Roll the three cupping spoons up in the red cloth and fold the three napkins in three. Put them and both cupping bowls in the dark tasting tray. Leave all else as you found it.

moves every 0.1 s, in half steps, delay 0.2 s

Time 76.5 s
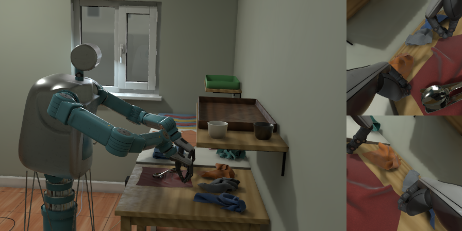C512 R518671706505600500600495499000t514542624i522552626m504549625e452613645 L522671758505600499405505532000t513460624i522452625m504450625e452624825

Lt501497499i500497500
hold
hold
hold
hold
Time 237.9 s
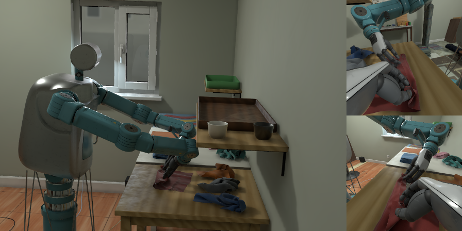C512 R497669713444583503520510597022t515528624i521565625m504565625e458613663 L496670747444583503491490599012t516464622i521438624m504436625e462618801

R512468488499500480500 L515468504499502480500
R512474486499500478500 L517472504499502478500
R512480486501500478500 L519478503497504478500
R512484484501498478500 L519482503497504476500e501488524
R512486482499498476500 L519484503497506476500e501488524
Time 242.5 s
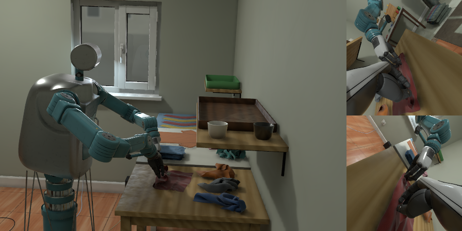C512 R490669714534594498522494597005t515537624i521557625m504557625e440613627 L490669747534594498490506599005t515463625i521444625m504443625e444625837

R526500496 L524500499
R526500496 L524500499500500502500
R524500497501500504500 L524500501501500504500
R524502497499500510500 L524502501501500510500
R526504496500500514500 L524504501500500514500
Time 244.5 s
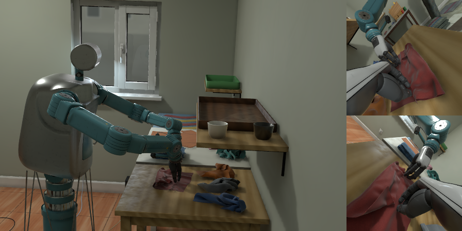C512 R508673711508600500523498597005t515537624i521557625m504557625e450610640 L508673746508600499489502599005t515463625i521443626m504443625e455621823

R520486471501506510500 L535488489501502510500
R522490469501506508500 L539490489501502508500
R518496471501506506500 L539496489501502506500
R518502473499506504500 L539500487
R519504475498506502500 L539502487502504500500
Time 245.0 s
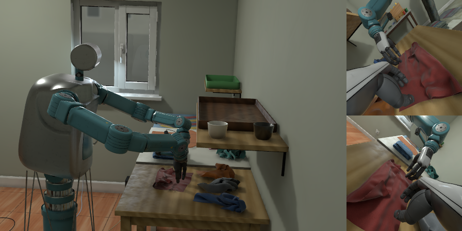C512 R513670704501600500528500596034t515522624i521571625m504571625e451609641 L516670744500600500491500600034t515477625i521429626m504428625e460618813

R517506475498506500500 L539506489
R515508476 L537508489502502500500
R513510480498504500500 L529510490502502500500
R511508488 L521508493
hold
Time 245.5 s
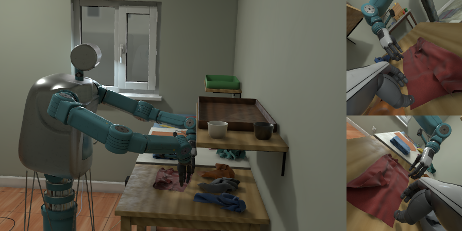C512 R517671698499600499532501595034t515522624i521571625m504571625e451609641 L525671741499600501493499600035t515478625i521429626m504428625e464613796

R502502498 L504502499
hold
hold
hold
hold
R500502500
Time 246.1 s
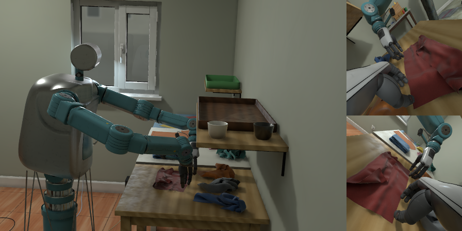C512 R518672697499600499533502594034t515522624i521571625m504571625e452609642 L528672740500600501494499600035t515478625i521429626m504428625e465609787

R500508500 L500508500
R500516500 L500518500
R500522500 L500522500
R500520500 L498518500
R498512500
hold
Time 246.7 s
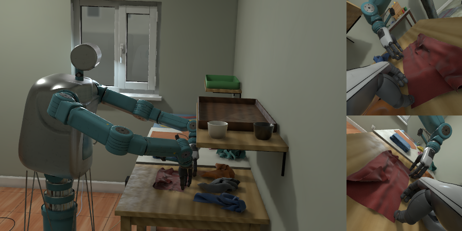C512 R518675697499600499533502594034t515522624i521571625m504571625e451611643 L528675740500600501494499600035t515478625i521429626m504428625e465609783

hold
R500510500t500504500i500496500m500495500 L500508500t501494500i500504500m500505500
R500510502 L500510498
R500510502t500504500m500495500 L498510498t500494500i500504500m500505500
R500510502t500504500i500496500m500495500 L498510498t500495500i500504500m500505500
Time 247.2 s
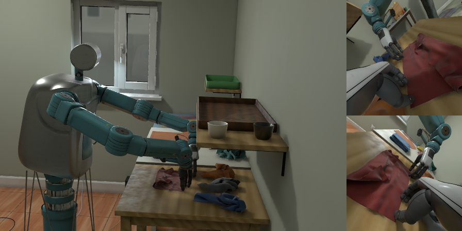C512 R518675697500600499533501594030t515523624i521569625m504569625e451611643 L528675739500600501494499600029t515475625i521431625m504431625e465608782

R500508502m500495500 L498510498t500495500i500504500m500505500
R500510502t500503500i500497500m500495500 Lt500495500i500504500m500505500
Rt500504500i500497500m500495500 Lt500494499i500504500m500505500
Ri500497500m500495500 Lt500494499i500504500m500505500
Rt500504500i500497500m500495500 Lt501494500i500504500m500505500
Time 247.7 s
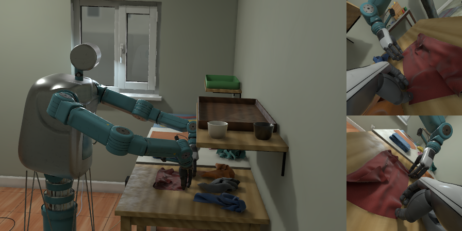C512 R519675698500600499533501594020t515528624i521564625m504561625e452611644 L527675738500600501494499600017t515470625i521436625m504439625e464608782

Rt500504500i500496500m500495500 Li500504500m500505500
Rt500504500m500495500 Lt500496500i500499500m500505500
Rt500504500i501500500m500495500 Lt500495500m500505500e499496490
Rt500504500i500501500m500495500 Lt500495500m500505500
Rt500504500m500494500 Lt500495500m500506500
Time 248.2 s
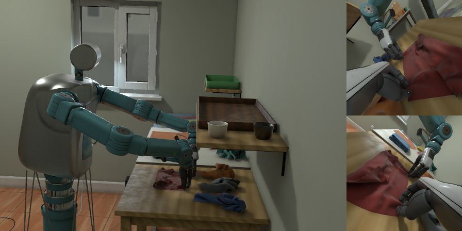C512 R519675699500600499533501594010t515533624i521562625m504554625e452611644 L527675738500600500494500600006t515463625i521439626m504446626e464609782

Rt500504500 Lt500493500
Rt500504500
Rt500504500 Lt500495499i500501500m500502499
Rt500505500 Lt501486495i500510498m501506497
Rt500505500 Lt502476490i500516495m501509495
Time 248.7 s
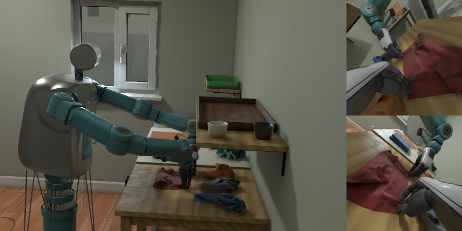C512 R519675698500600499533501594001t515539624i521563625m504547626e452611645 L527675739500600501494499600000t515458626i521437625m504452626e464607781

Rt500506500 Lt503472487i499517493m501510494
Rt500506499
Rt500504499i500498500m500498499 Li499513495
Rt501513494i500491497m501495497 Lt503479490m501505497
Rt502522490i499485495m501492495
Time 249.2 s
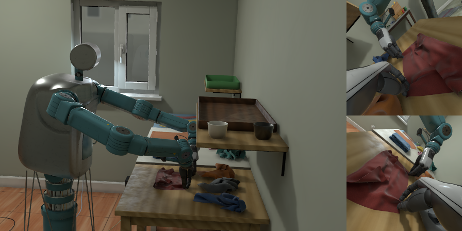C512 R519675698500600499533501594000t516542625i521563625m504548626e452611644 L527675738500600501494499600000t515449623i521443624m504457623e464608781

Rt502524488i499484494m501491495
Rt502521489
hold
Rt502521489
hold
Ri500485495
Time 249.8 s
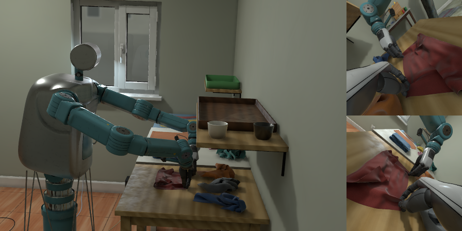C512 R519675698500600499533501594000t517549623i521560625m505541623e452611645 L527675739500600501494499600000t515449623i522443624m504457623e464608781

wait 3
R498508498 L500506502e501508506
R496502499498500498500 L502500502501500496500e504524540
R494496499499500494500 L498492502501500492500e501536579
R490486501498500488500 L490482503500500488500i498515494
R488476504498500486500 L484476502498500486500t503480490
R488474504498500484500 L482472502498500484500
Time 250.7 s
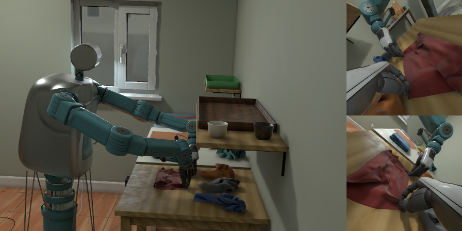C512 R519675698502600499533501594000t517549622i522560625m505540622e451611643 L528675739503600502494498600000t515448623i522442625m504457623e464612789

R486476504498500482500 L482474502498500484500
R482478504500498482500 L482476502498500482500
R482478504500496482500 L480478501500502482500t501504500i500502499m500494501
R482480502499496480500 L478478501499502480500
R480480503499496480500 L478478503497500480500t502485491i499514494m501501498
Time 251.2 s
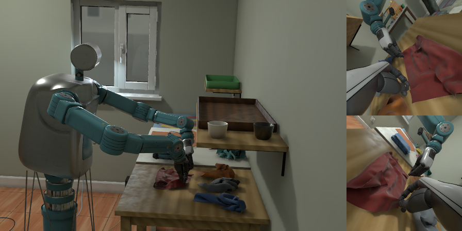C512 R516669699517599497533497594000t517549622i522560625m505540622e447608634 L524668739517598501493501600000t515448623i521441625m504457623e462616808

R478484503499496480500 L476482503497500480500t501492496i499509497m500499500
R478486505499496480500 L476484501499500480500t499501500i500503500m500497502
R478486503499496480500 L476484501500500482500t499505501i500501500m499496502
R478486503498496482500 L476484503500500482500i500501500
R476488503497496480500 L476488503499500480500
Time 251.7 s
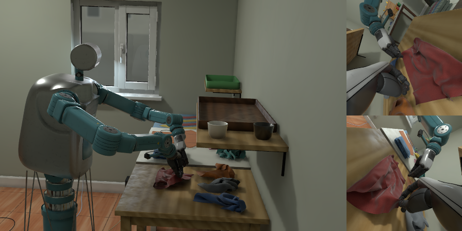C512 R511664700535594497528492596000t517549622i522560625m505540622e441607627 L519662740535594500494503600000t516450622i521441625m504455622e458618820

R476492503497496480500 L474490504497500480500m500496502
R474494504497496480500 L472490502497502480500
R474492504497498480500 L472492502499502480500
R474494504497498480500 L472494504500500482500
R474496502498498482500 L472494502500500482500
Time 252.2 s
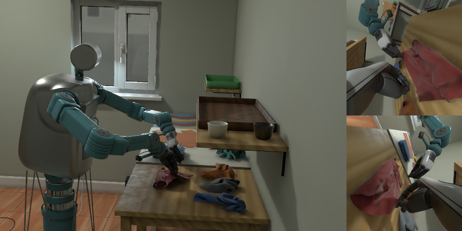C512 R506660701551586496523490597000t517549622i522560625m505540622e435609622 L512658741551586498495505600000t516452622i521441625m504454623e453620828

R476496501498496484500e480508489 L476494503500500484500
R480496501496498488500 L480496501498500486500
R486498502499498490500 L484500502499500490500
R488500502499498492500 L488500502499500494500m499497502
L494498501499500496500i500502499
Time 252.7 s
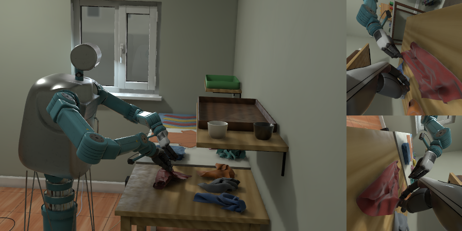C512 R500658701564577496520489597000t517549622i522560625m505540622e430612618 L506656741564577497496507600000t516452622i521441625m504454623e448624832

hold
Lt499503500
hold
hold
hold
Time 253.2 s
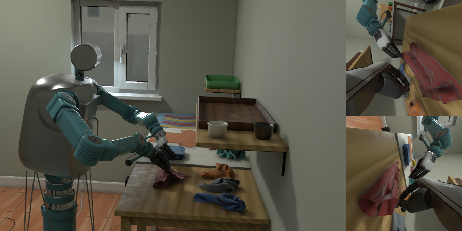C512 R498658702566575496519489598000t517549622i522560625m505540622e428613618 L505656741567574497496507600000t516452622i522441625m504453624e446626833

L506502499501500508500t499504501i499500500m500496501
L514504498502502516500t499513503i500495501m500489502e523476493
L522506497503502522500t498522503i500489501m499483502e530468486
L524508497504502526500t499522501i500488500m500484500
L524512497504502530500i500492500m501486500
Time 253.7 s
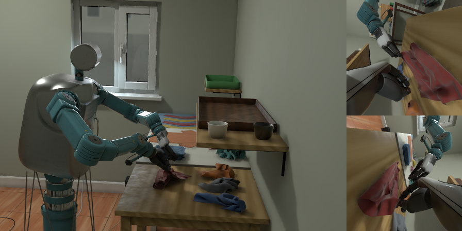C512 R498658702566575496519489598000t517549622i522560625m505540622e428613618 L507657741561579497496506600004t515461623i521439625m504446625e449624832

L524514497502502530500t500506500
L525516494502500530500
L525516492502500528500
L523518493502502530500
L523520493502502530500t501499500
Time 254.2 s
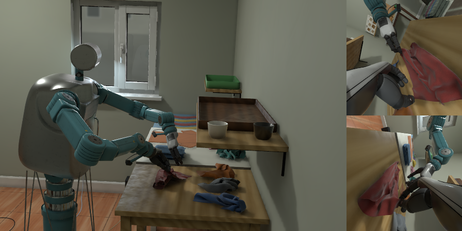C512 R498658702566575496519489598000t517549622i522560625m505540622e428613618 L512661740538592499497502600035t515479624i521429625m504429625e456617825

L523524491502500528500
L522524487502500528500
L520526485502500526500
L516528486503500524500
L513524490502498518500
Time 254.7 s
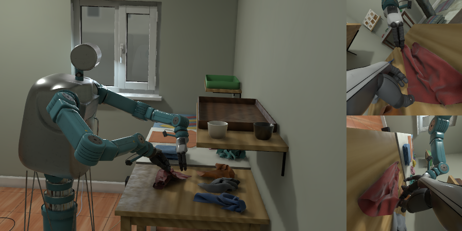C512 R498658702566575496519489598000t517549622i522560625m505540622e428613618 L517667737512599500497500600034t515478624i521429625m504429626e461616812

L509516491502500512500
L505508495501500506500
hold
hold
hold
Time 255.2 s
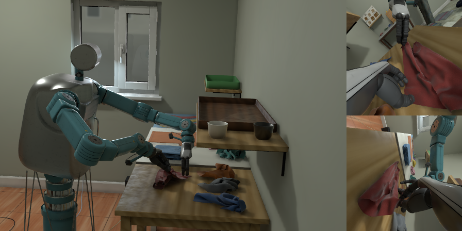C512 R498658702566575496519489598000t517549622i522560625m505540622e428613618 L519672735500600502498498600034t515478624i521429625m504429626e464614798

L500506500
L498516498
L496524499
L496526499
L498520498
L498518500
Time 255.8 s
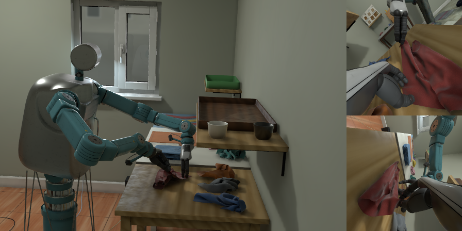C512 R498658702566575496519489598000t517549622i522560625m505540622e428613618 L519674735500600502497498600034t515478624i521429625m504429626e463616797

L498516502
L498512502m499498501
Li500497501m499497501
L498510502
Li500496501
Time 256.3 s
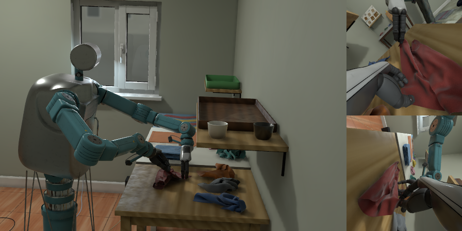C512 R498658702566575496519489598000t517549622i522560625m505540622e428613618 L518675734500600501497499600033t515478624i521431625m504430625e463616797

Lm500497501
L498510502i500496501
Li500495501
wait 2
Lt500495500i500504500m500504500
L500510498m500505500
L499510496t500495500i500505500
L500508498t500495500i500505500m500505500
L500510498i500504500m500505500
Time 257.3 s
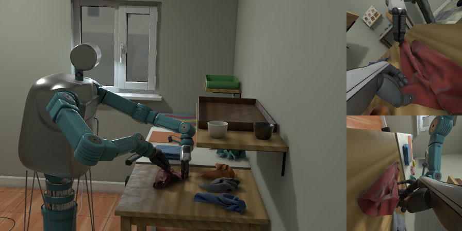C512 R498658702566575496519489598000t517549622i522560625m505540622e428613618 L518675734500600501498499600028t515475624i521432625m504432625e463616797

L500510498t500496500i500505500m500505500
L500510498t500496500i500505500m500505500
L500510498t500495500i500505500m500505500
L500510498t500495500i500505500m500505500
L500510498t500495500i500505500m500505500
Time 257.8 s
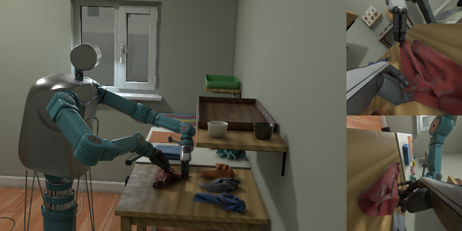C512 R498658702566575496519489598000t517549622i522560625m505540622e428613618 L518675733500600501497499600015t516469625i521439625m504439625e463616795

L499510496t500494500i500505500m500505500
L499508496t500494500i500505500m500505500
L499510496t500494500i500506500m500505500
L499510496t500493499i500506499m500505500
Li500506499m500506500
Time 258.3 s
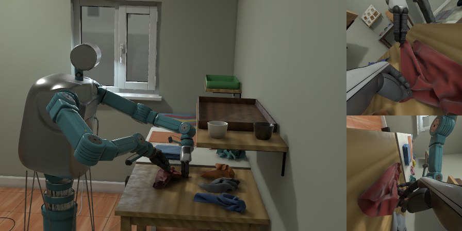C512 R498658702566575496519489598000t517549622i522560625m505540622e428613618 L519675731500600502497498600002t515463625i521446626m504447625e463616794

L498508498t501487496i499507497m501503498
Lt502476491i498514494m501506496
Lt503468486i498519491m501508495
hold
hold
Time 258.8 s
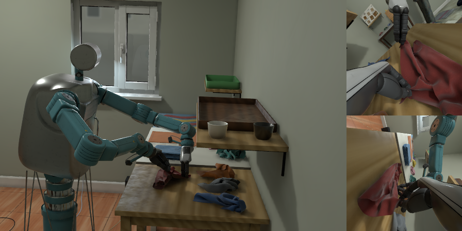C512 R498658702566575496519489598000t517549622i522560625m505540622e428613618 L518675731500600502497498600000t515463626i521450625m504452625e463616793

hold
hold
hold
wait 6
L498496502499500496500
L495490505499500492500
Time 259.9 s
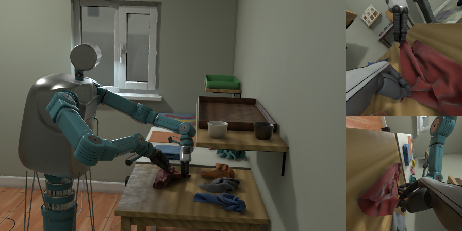C512 R498658702566575496519489598000t517549622i522560625m505540622e428613618 L518675731500600502497498600000t512461625i521453625m504451625e463616793

L491482507498500488500
L487476510498500484500
L487474510497498480500
L485476510497498478500
L481480511497498478500
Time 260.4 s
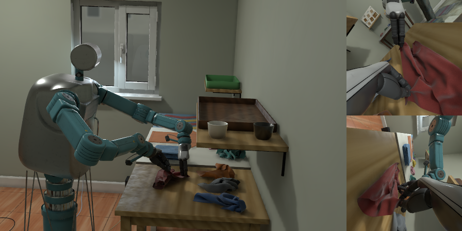C512 R498658702566575496519489598000t517549622i522560625m505540622e428613618 L517672732509600501497499600000t512461625i521453625m504450626e462617802

L480482513497498476500
L480484513495498477500
L480484513495498477500
L477488511497498476500
L477490511499498476500
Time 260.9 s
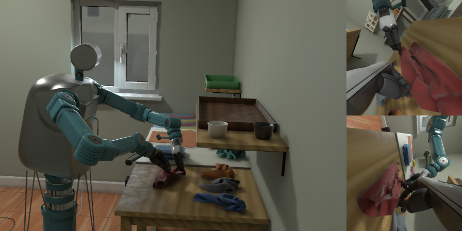C512 R498658702566575496518489598000t517549622i522560625m505540622e428613618 L513666735530595498495503600000t511458624i521452625m504453624e458619817

L477492509497498476500
L479494509497500476500i498516492
L479494507499500476500
L479494507499498476500
L479496507499498478500
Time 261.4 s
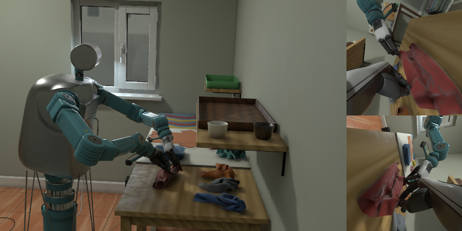C512 R498658702566575496519489598000t517549622i522560625m505540622e428613618 L509663737548588497494507600000t511458624i521452625m504451625e452622827

L483498506498500482500
L486500504498500486500
L490500501499500490500
hold
L498500500
